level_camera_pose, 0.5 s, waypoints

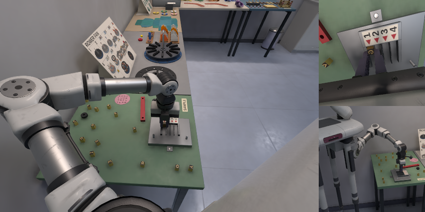R 23 526 396, 0 100 -1, 100 0 -5, 13. Base. Camera 574, 0 72 69, 100 0 0
R506632349500600499600500495013 B500500500

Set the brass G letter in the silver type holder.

R506632349500600499600500495028
